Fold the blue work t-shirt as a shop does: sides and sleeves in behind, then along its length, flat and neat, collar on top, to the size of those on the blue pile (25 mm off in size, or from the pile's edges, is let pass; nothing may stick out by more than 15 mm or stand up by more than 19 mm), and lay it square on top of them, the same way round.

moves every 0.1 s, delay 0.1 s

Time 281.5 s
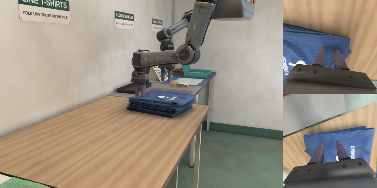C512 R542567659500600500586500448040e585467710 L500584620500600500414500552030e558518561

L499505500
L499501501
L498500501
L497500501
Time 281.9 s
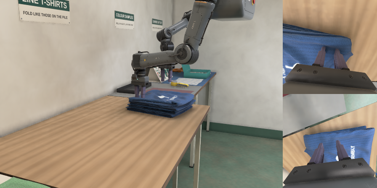C512 R542567659500600500586500448040e585467710 L499586620500600500414500552030e555517560

L497500501
L497500501
L498496501
L499492500
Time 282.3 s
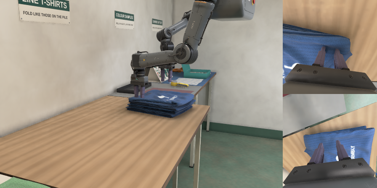C512 R542567659500600500586500448040e585467710 L498586620500600500414500552030e554517560

L500489500
L501489500
L501490500
L502491499500500500505
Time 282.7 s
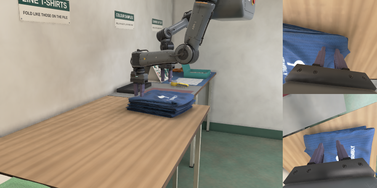C512 R542567659500600500586500448040e585467710 L498582620500600500414500552030e558518563

L505493495
L509494491500500500509
L514495487
L517496485500500500513
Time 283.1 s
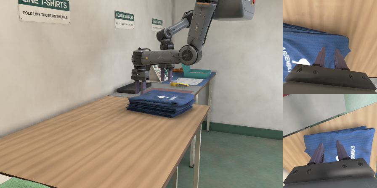C512 R542567659500600500586500448040e585467710 L501578617500600501414500552031e565519564

L518497483
L517499483499500500500
L517501484
L518502484500500500505
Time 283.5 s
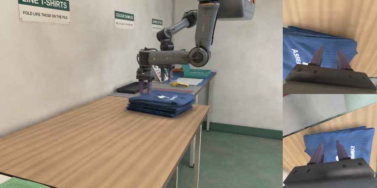C512 R542567659500600500586499448040e585467710 L509577610500600500414500552043e576520562

L518504483
L517506484
L513506488
L508507493
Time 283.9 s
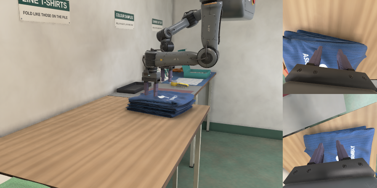C512 R542567659500600500586499448040e585467710 L517579603500600500415500552048e583520556

L504509497
L501510499
L500511500
L500512500
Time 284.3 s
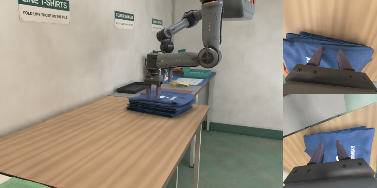C512 R542567659500600500586500448040e585467710 L518583602500600500415500552048e580520549

L500511500
L500509500
L500506500500500500503
L500503500500500500503
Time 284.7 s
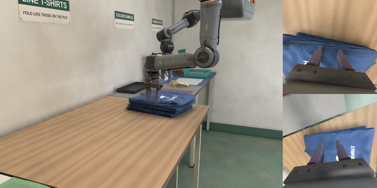C512 R542567659500600500586500448040e585467710 L518587602500600500414500552048e576520545

L501502500500500499503
L501502500500500499503
L501502500500500500497
hold
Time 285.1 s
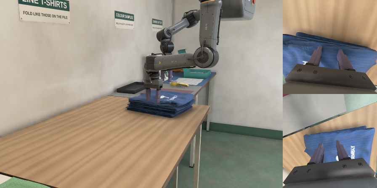C512 R542567659500600500586500448040e585467710 L518588602500600500414500552050e576520545

hold
L501502500500500500496
L501502499500500500509
hold
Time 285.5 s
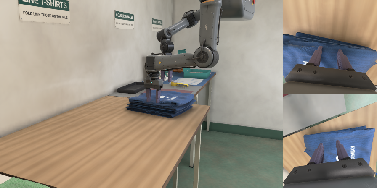C512 R542567659500600500586500448040e585467710 L518588602500600500414500552046e576520544

hold
hold
R503500497 L501497500
R507500494500500501497 L501492500
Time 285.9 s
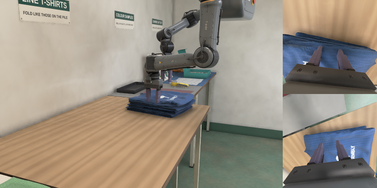C512 R542567659500600500586500448040e585467710 L518587602500600500414500552049e576520545

R509501492501500501500 L500488500
R510501491 L500486500500500500497
R511501488 L500486500
R513501488500500501494 L502488499
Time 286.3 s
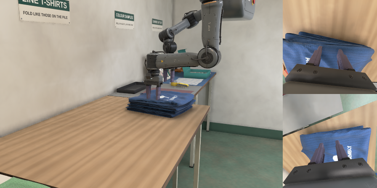C512 R546567655499600501586501448037e586469709 L518581602500600500414499552047e583520553

R515501487 L506489498500500501497
R516502486501500501496 L510490496500500501497
R517502483 L516491493501500501497
R518502483501500501496 L522491492501500501497e526495487
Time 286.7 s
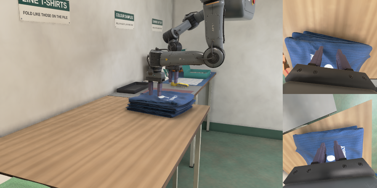C512 R553568649498600501586503448027e586471709 L522577601499600501414498552041e588520556

R519503483 L527492490501500501497e527494480
R519503482500500501496 L529494489501500502497e524494477
R519503481500500501500e497507491 L528496490501500502497e519494473
R520503481501500501495e492503489 L528498490501500501497e513493468
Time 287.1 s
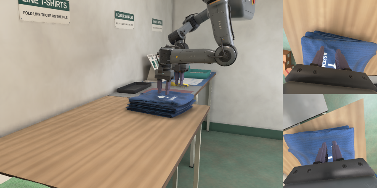C512 R562569640496600502585505448019e586475705 L535574596496600503415495552035e601517545

R520504481501500501500e493504487 L527500490500500501497e505492462
R520504480501500501495e491503486 L526501490500500501497e497492457
R521504481e492505484 L526501491501500501497e489490454
R520505481500500501500e496509484 L526501492501500501497e478488451
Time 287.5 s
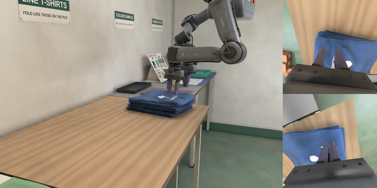C512 R571571632494600504585507448008e582477698 L547574591494600503415493552029e600513526

R519506482500500501500e497510484 L524502493501500500497e468486452
R518506483501500501492e494506483 L522502493501500500497e460485457
R515506486e494506484 L520502493501500500497e456485464
R513507488e498508487 L517503494501501500497e456486473
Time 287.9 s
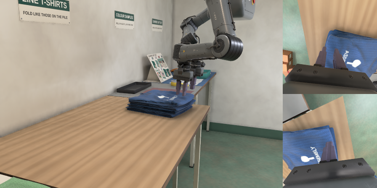C512 R579574624493600504585508448000e580480691 L557574588493600504415491551023e582506506

R512509491 L514506496501500500497e457487481
R510511492 L511510496500500500497e458488488
R508512493 L509512496500500500497
R506512495 L508513497500500500497
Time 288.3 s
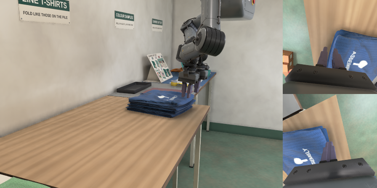C512 R584578621493600504585508448000e581484687 L563578586492600504415491552017e563501500

R505511496 L506512498500500499497
R504509498 L505510498500500499497
R503505499 L503506499501500500497
L499502499501500500497
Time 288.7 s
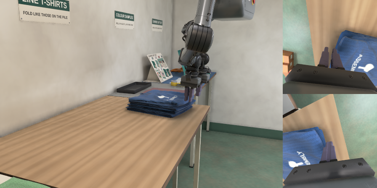C512 R586582619493600504585508448000e582487686 L565582585492600505415491551011e555499500

R499500500 L499500500500500500497
hold
L501499500500501500497
hold
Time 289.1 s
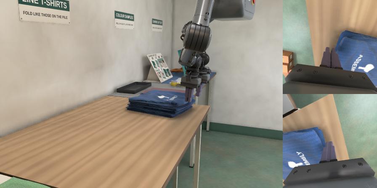C512 R585582619493600504585508448000e582487686 L565582585492600505415491551000e555499500

L500500500500500500500
R500502500 L500503501
R500505500 L499505500
R500508500 L499507500
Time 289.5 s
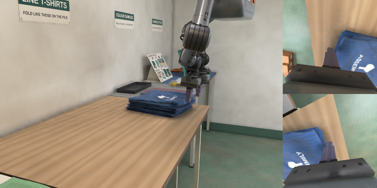C512 R585583619493600504585508448000e583487686 L564583585492600505415491552000e554499501

R499509500 L500509500
R499510501 L499510501
R499511502 L498511500
R499511501 L498511501
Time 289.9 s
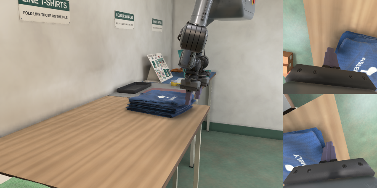C512 R585588620493600504585508448000e584489686 L564588586492600505415491552000e551499502

R498510501 L498510501
R497509501 L498509502
R497508502 L497508503
R497506502 L497506503
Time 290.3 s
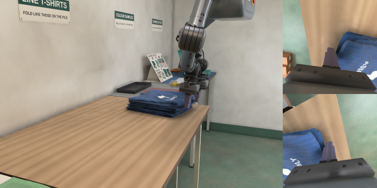C512 R584592620493600504585508448000e585489685 L563592586492600505415491552000e551500504

R497505502 L497505501
R498503502 L498503501
R498501502 L498501501
R497500502 L498500502
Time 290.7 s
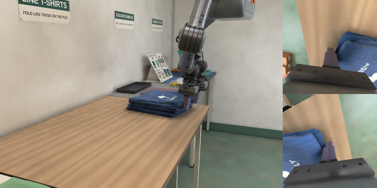C512 R583593621493600504585508448000e585490686 L562593587492600505415491552000e551501505

R496500503e496497499 L497499502
R495500502 L496499502
R495500501 L495500501
R495500501 L496500501
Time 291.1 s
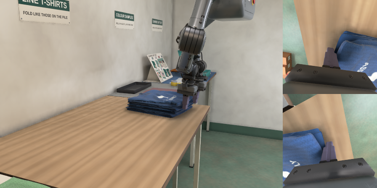C512 R581593622493600504585508448000e584489686 L560593588492600505415491552000e551501505

R495500501 L496500501
R495500501 L496500501
R496500501 L496500501
R497500501 L497500500
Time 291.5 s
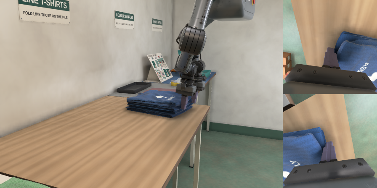C512 R580593622493600504585508448000e583488686 L559593588492600505415491552000e551502505

R497500501 L498500500
L498500500
hold
hold
R500500499 L500500500
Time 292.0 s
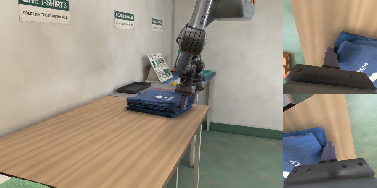C512 R579593622493600504585508448000e583488686 L558593588493600505415491552000e551502505

R501500499 L502500499
R502500498 L503499498
R504500498 L503499498
R505499498 L503499497
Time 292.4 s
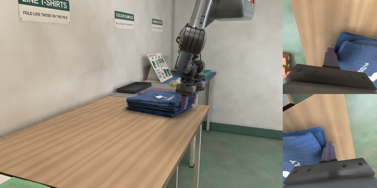C512 R580593621493600504585508448000e584488686 L559593587492600505415491552000e551501505

R504498498 L503498497
R503497498 L502497497
R503495499500500500510 L501495498500500500507
R504491500500500500507 L501491498
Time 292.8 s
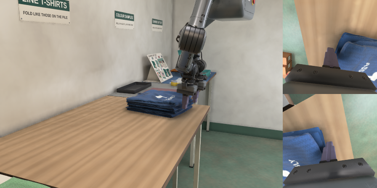C512 R582592621493600504585508448000e584489686 L560592586492600505415491552000e551500504

R503488501500500500508 L501488497499500499508
R503485501499500499500 L501485497
R502483502 L501484498500500499504
R501484503500500499507 L498484498499500499500
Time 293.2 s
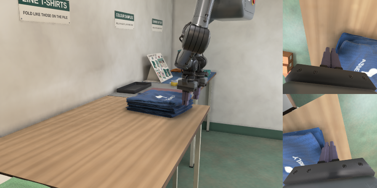C512 R583585621494600503585507448004e583487688 L561585585494600504415492552010e555500501

R499486504499500498512e496490506 L496486498499500498503e525509503
R496487508499500498500 L493487501499500498500
R492487511499500498504 L488487502498500498503
R492491511499500498500 L488491502e548523529
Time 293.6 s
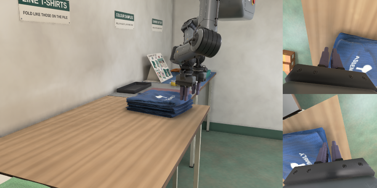C512 R582580624496600502585505448020e582483691 L558579585496600503415495552016e564503503

R493495510499500498500 L490495505e548517530
R493497507 L489497504e568514540
R490499511 L490500500499500498500e569510545
R486502516499500499500 L488503500498500498500e543506541
